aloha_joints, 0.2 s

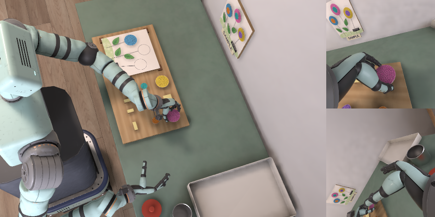R joints -27 25 16 137 56 -33 105, 371 -329 201, 73 68 5, 64 -67 -38, 81, tips 13 -10 103, 18 89 104, 3 90 105. L joints 58 5 -60 69 30 -79 127, 552 -111 50, 17 -43 -89, -94 -35 0, 39, tips 13 -3 104, 13 -73 105, 5 -37 61. Torso joints 278. Base. Camera 181 -541 1465, 22 31 -92, 92 -39 9
[1.014, 0.090, -1.043, 1.209, 0.532, -1.372, 2.218, 0.48, 0.013, -0.003, 0.104, 0.013, -0.073, 0.105, 0.005, -0.037, 0.061, -0.476, 0.435, 0.285, 2.390, 0.983, -0.584, 1.827, 1.00, 0.013, -0.010, 0.103, 0.018, 0.089, 0.104, 0.003, 0.090, 0.105, 0.278, 0.000, 0.000, 0.000]

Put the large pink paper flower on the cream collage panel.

[1.016, 0.130, -1.053, 1.255, 0.561, -1.380, 2.218, 0.45, 0.013, -0.006, 0.104, 0.013, -0.071, 0.105, 0.005, -0.037, 0.061, -0.475, 0.434, 0.286, 2.393, 0.981, -0.587, 1.830, 1.00, 0.013, -0.010, 0.103, 0.018, 0.089, 0.104, 0.003, 0.090, 0.105, 0.278, 0.000, 0.000, 0.000]
